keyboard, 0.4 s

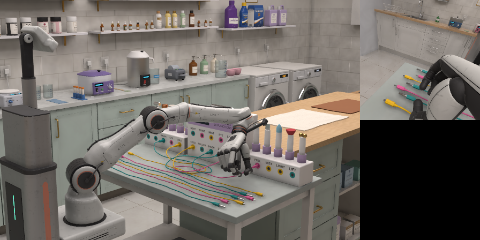R 254 681 1950, 21 90 -39, -66 -16 -73, 13, tips 24 42 155, 25 91 156, 9 62 105, -14 58 94, -31 56 85. Base. Camera 746, 0 22 98, 100 0 0

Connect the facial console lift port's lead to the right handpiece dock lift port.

> d9 f22 s6 e1
